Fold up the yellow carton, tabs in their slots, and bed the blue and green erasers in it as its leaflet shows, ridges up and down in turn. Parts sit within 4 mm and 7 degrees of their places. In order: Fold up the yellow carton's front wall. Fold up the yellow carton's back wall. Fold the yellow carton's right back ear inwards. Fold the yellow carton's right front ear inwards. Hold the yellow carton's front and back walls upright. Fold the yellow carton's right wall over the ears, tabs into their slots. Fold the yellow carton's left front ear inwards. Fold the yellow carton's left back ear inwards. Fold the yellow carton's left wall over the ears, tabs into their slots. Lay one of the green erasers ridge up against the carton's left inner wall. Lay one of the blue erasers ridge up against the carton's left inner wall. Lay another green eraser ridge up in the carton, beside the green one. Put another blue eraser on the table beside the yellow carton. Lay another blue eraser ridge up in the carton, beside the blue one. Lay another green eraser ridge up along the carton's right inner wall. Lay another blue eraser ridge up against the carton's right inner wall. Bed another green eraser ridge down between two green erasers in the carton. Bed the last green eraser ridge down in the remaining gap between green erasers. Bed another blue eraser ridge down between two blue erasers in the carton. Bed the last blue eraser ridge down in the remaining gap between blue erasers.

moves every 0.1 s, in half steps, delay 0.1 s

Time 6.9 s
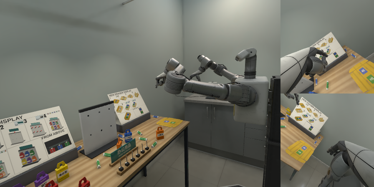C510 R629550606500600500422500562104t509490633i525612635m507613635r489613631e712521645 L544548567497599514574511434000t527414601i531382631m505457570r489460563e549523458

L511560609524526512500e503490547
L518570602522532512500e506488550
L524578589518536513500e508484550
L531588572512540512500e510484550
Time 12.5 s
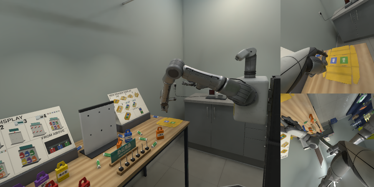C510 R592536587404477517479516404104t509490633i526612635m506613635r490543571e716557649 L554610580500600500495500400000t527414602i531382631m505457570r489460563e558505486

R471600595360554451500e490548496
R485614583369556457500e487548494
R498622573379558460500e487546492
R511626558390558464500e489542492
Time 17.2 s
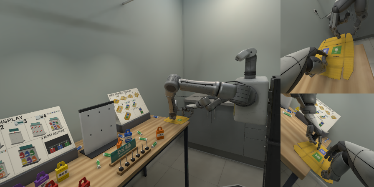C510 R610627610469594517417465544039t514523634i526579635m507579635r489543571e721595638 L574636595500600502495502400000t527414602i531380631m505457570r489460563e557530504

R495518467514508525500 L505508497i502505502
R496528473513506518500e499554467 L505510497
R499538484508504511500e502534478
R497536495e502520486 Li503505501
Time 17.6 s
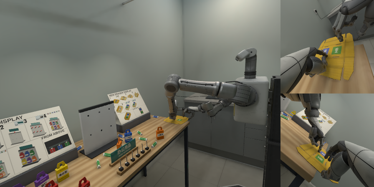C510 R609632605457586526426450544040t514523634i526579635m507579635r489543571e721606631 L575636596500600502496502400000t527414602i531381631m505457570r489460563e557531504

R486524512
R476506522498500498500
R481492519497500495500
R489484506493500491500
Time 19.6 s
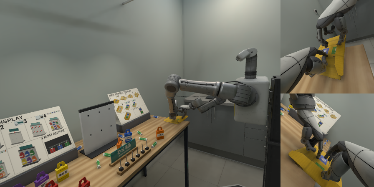C510 R593629613468593519420463548042t514521634i526579635m507579635r489543571e706597636 L575636595500600502496502400000t527414602i531380631m505457570r489460563e557531504

R502498500
R509484495t501507500
R517464493e505480509
R519450493498500498500 Li501507502
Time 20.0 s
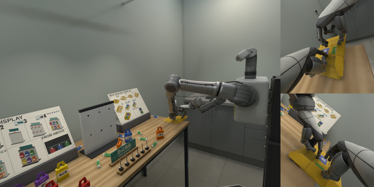C510 R594627613469593519421463548037t514526634i526579635m507579635r489543571e707596637 L574636596500600502496502400000t527414602i532381631m505457570r489460563e557531503

R502456514491498482500
R480470537481496465500t500497500
R461482552475494453500t499496500 Li501507502
R454488557472494449500t499496500
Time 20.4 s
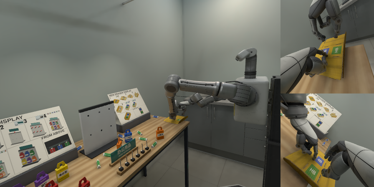C510 R594620618484598511415481549036t515526634i526579635m507579635r489543571e700582642 L575636596500600502496502400000t527414602i531381631m505457570r489460563e557531504

R452490559470494449500
R452492559470496449500
R450496559470496449500
R448504557473494453500
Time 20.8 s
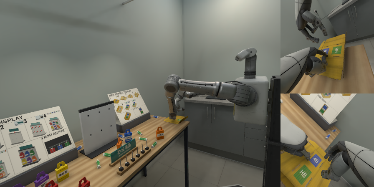C510 R585619629522597490414524545039t514523634i526579635m507579635r489543571e680567641 L575636596500600502495502400000t527414602i531381631m505457570r489460563e557531504

R449524551481496469500 Li500507502
R453546543491498482500
R465560531
R477560519 Li500508503
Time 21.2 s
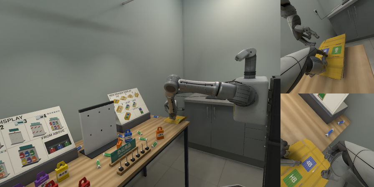C510 R575625639542588479421547538039t514523634i526579635m507579635r489543571e662566632 L575636596500600502495502400000t527414602i531381630m505457570r489460563e557531504

R491558509
R502550500
R518530489e509516506
R528512478
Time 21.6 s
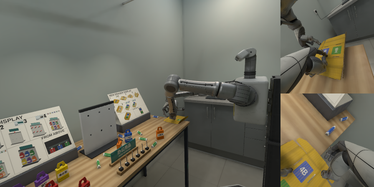C510 R573635640542588479421547539039t514523634i526579635m507579635r489543571e661571630 L575636596500600502495502400000t527414602i531381631m505457570r489460563e557531503

R525494482505500509500
R516484488506500515500
R510478489509500520500 Li501509503
R507476483511500522500i500497500
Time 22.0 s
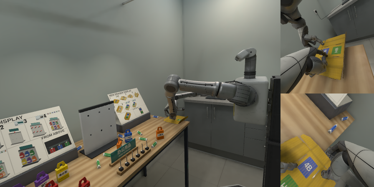C510 R577634637535592483417539540041t514523634i526581636m507579635r489543571e671572636 L575636596500600502495502400000t527414602i531381631m505457570r489460563e557531503

R504476474509500520500
R503478470506500513500i500497500
R506482473503500507500
R514486478i500497499
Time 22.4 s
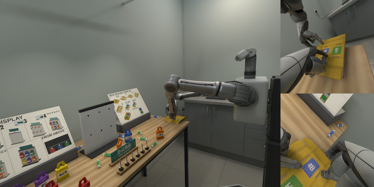C510 R577630633524596489413526543040t514523634i526580636m507579635r489543571e677573638 L575636596500600502495502400000t527414602i531382631m505457570r489460563e557531503

R519488481i500496499
R519490481
R519496481
R521502481
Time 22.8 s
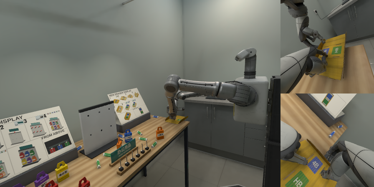C510 R581628629523597489413526543040t514523634i526579635m507579635r489543571e680573640 L575636596500600502495502400000t527414602i531381631m505457570r489460563e557531503

R519506483 Li500508503
R517510484
R512512488i499496500
R509512491
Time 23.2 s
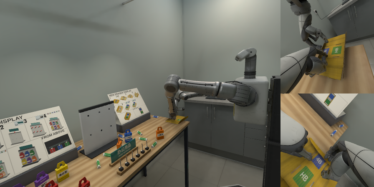C510 R584629626523597489413525543040t514523634i526580635m507579635r489543571e682574640 L575636596500600502495502400000t527414602i531382631m505457570r489460563e557531503

R507512493
R505510497
R498498502
R492482509i501495499e484480499 Li499507502
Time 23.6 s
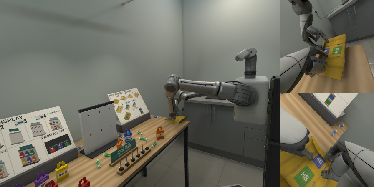C510 R584629626522597489413525543040t514523634i525579636m507579635r489543571e682574640 L575636596500600502495502400000t527414602i532382632m505457570r489460563e557531503

R487456520
R488438526 Li499506502
R493454519i500501500
R497480508i500503501 Li499506502
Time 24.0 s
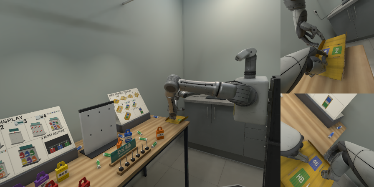C510 R582620630524597489413526543037t514523634i526575635m507579635r489543571e680568641 L575636596500600502495503400000t527414602i532382631m505457570r489460563e556531503

Ri500504501
Li499506502
L501510494
hold
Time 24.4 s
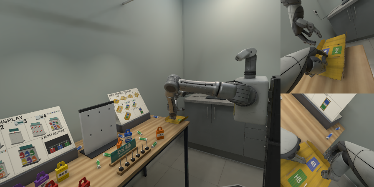C510 R581619630524596488413526543039t514523634i526578636m507579635r489543571e680567641 L575636596500600502495502400000t527414602i531382631m505457570r489460563e556531503

hold
R500500500
Li498506502
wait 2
R496500501500484510500t501503500i500496500m500497500 L491508482
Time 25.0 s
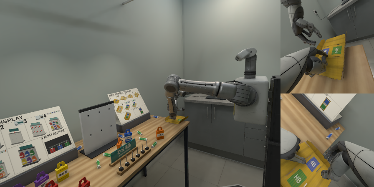C510 R581620631524596488413526543039t514523634i526579636m507579635r489543571e680568641 L575636596500600502495502400000t527414602i531381631m505457570r489460563e556531503

R491500507499466520500t501505500i500494500m500496500 L481506469
R489498508498458524500m500496500 L474504459
R489496508498458524500t501504500i500494500m500496500 L474504459
R489498508498458526500t501503500i500494500m500496500 L474504459
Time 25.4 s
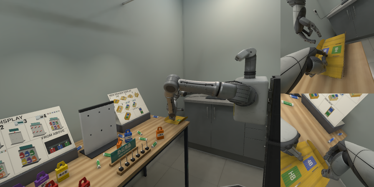C510 R579620632514599492403515521030t515528634i526573636m507575635r489543571e686570642 L571636590500600502495502400000t527414602i531380630m505457570r489460563e554530498

R487500508498458526500t501503500i500494500m500496500 L472504459
R486502510496458526500t501504500i500494500m500496500 L474504459i499508503
R486502510498456526500i500494500m500496500 L476506462
R488506510498456526500t501503500i500494499m500496500
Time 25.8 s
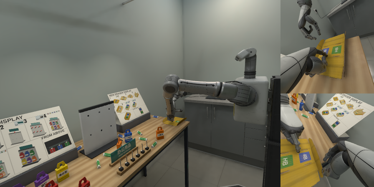C510 R575620634499600492400498491019t515532634i526565636m507569635r489543571e689572643 L566636583500600501495501400000t527414602i531381631m505457570r489460563e551530490

R488508510498458524500t501504500i500494499m500496500 L497508493i498509503
R488510512496458524500i500495500m500496500
R486510512496458524500t501504500i500496500m500495500
R486510510498458524500t501504500i500496500m500495500
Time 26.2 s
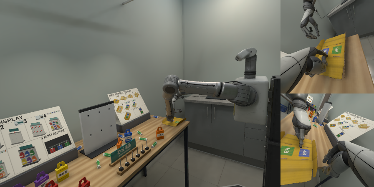C510 R572622637485598487410481462009t516536634i526558635m507564635r489543571e687576641 L565636582500600502494502400000t527414602i531382631m505457570r489460563e551531489

R487508508498460522500m500495500
R493506505500474514500t501504500m500495500
Rt501504500m500495500
Rm500496500
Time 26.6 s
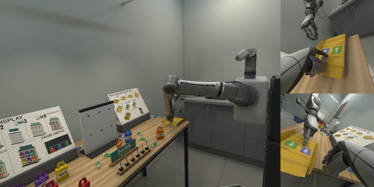C510 R569624638476595481424469443000t517541634i526555635m507558635r489543571e682580638 L565636582500600502494502400000t527414602i532382631m505457570r489460563e551531489

R500498500500500500500t501504500
R500498500 Li498507502
Rt500501500i499499500
Rt500505498i499496499m500497498r500500499
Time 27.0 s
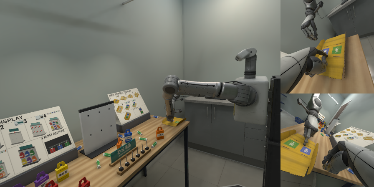C510 R569624638476595481424469443000t517544634i526555635m507555635r489543571e682580638 L565636582500600502494502400000t527414602i531382631m505457570r489460563e551531489

Rt501509497i498494498m500495498r500500497
R503510496t501507497i499496498m500496498r500500497
R505530497500498500500t500502499i499498499m500499500r500500497
R507544497t500502499r500500497 Li498506502
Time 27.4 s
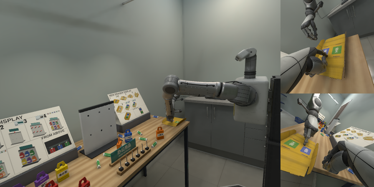C510 R570625638476595481424469443000t518545634i526554635m507553634r489544568e682581638 L565636582500600502494502400000t527414602i531382631m505457570r489460563e551531489

R505548497r500501497
R513536492e505516497
R528516488e527508506
R543496483e548504514
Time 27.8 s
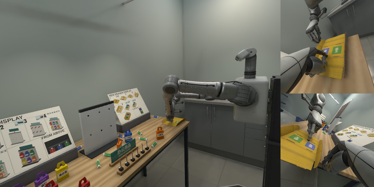C510 R572634637476595481424469442000t517544634i525555635m507553635r489544565e685585637 L565636582500600502494502400000t527414602i531382631m505457570r489460563e551531489

R549488471e556502515 L501508496
R545486457e553502513
R534486443e541500509
R517488434e524500504 Li498506503
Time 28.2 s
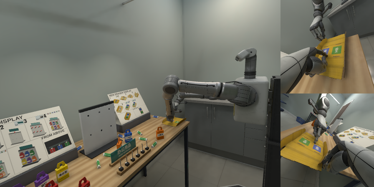C510 R581632631476595481424469442000t517544634i525555635m507553635r489544565e697585641 L565636582500600502494502400000t527414602i531382631m505457570r489460563e551531489

R497494429e504504499
R483498432
R473500443 Li498505502
R465504456
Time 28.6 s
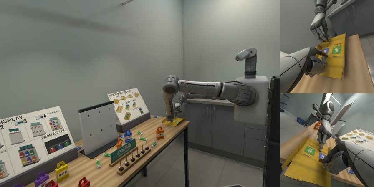C510 R580631617476595481424470442000t517544634i525554635m507553635r489544565e696585640 L565636582500600502494502400000t527414602i531382632m505457570r489460563e551531489

R457508465 Li499504501
R457508475
R462508484
R471506491 Li498506502
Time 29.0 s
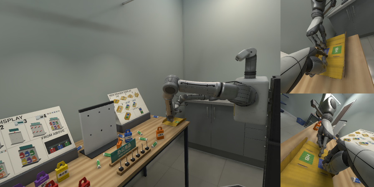C510 R572632611476595481424469442000t517544634i525554635m507553635r489544565e688587637 L565636582500600502494502400000t527414602i531381631m505457570r489460563e551531489

R478504497 Li498506502
R486502500
hold
R510496500
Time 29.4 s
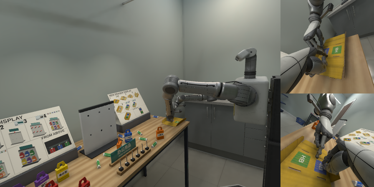C510 R568633610476595481424469442000t517544634i525554635m507553635r489544565e684588636 L565636582500600502494502400000t527414602i531381631m505457570r489460563e551531489

R530490503
R547488512
R555486523e548488518
R553486535e546484518
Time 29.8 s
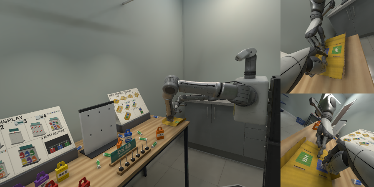C510 R574632612476595481424469442000t517544634i525554635m507553635r489544565e693587639 L565636582500600502494502400000t527414602i531381631m505457570r489460563e551531489

R545480548
R538468551
R529448545
R536450518500498500500
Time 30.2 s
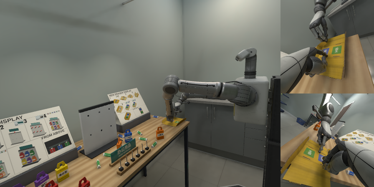C510 R583626622475595481424469442000t517544634i525554635m507553635r489544565e700582642 L565636582500600502494502400000t527414602i531381631m505457570r489460563e551531489

R552472478500494500500
R570498444500490498500
R580506430500488498500e564496504
R585508425500488500500e566494503
